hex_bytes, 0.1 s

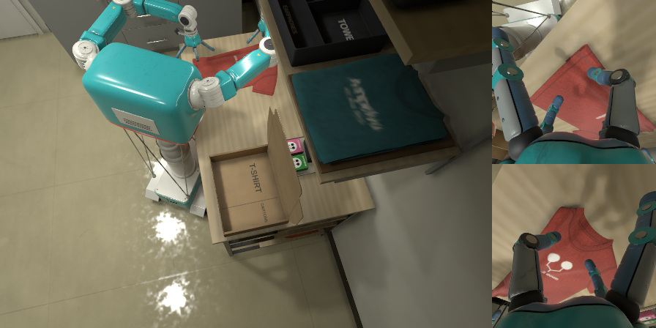R 104 1141 1204, 1 100 -1, 29 -1 -96, 55, tips 0 -34 123, 96 0 108, 0 34 123, -96 0 109. L -255 1141 1100, 2 100 -9, -30 9 95, 55, tips 0 34 123, 96 0 109, 0 -34 123, -92 0 112. Base. Camera 1226, 0 92 39, 100 0 0

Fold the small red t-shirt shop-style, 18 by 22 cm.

7FC89780E8008008009078008008008008008008008008008008008007F776280F7C77FD800904800800800800800800800800800800800800800800800
